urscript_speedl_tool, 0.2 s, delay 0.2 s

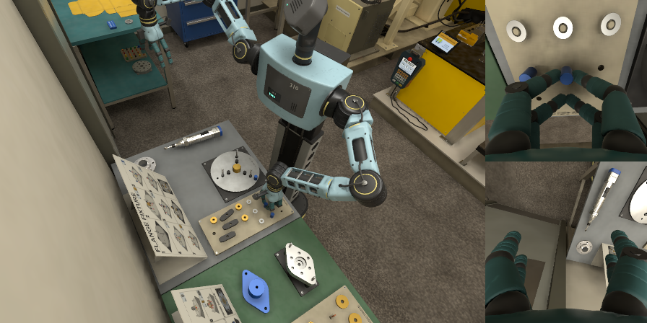R -310 683 1009, 0 100 0, 72 0 -69, 112, tips 19 -66 131, 19 66 131, -19 66 131, -19 -66 131. L 167 1056 559, -1 100 0, -44 -1 90, 10, tips 18 14 130, 19 -13 130, -19 -6 128, -19 6 128. Base. Camera 1079, 4 81 59, 100 -5 0

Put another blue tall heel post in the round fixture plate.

speedl(in_tool([0.001, 0.002, -0.001, 0.00, 0.00, 0.00]), a=5) # right
rq_move(0) # right
set_thumb([0.000, 0.000, 0.000]) # right
set_index([0.000, 0.000, 0.000]) # right
set_middle([0.000, 0.000, 0.000]) # right
set_ring([0.000, 0.000, 0.000]) # right
speedl(in_tool([0.051, 0.080, -0.190, -0.01, 0.01, -0.06]), a=5) # left
rq_move(255) # left
set_thumb([0.000, 0.000, 0.000]) # left
set_index([0.000, 0.000, 0.000]) # left
set_middle([0.000, 0.000, 0.000]) # left
set_ring([0.000, 0.000, 0.000]) # left
set_base([0.000, 0.000, 0.00])
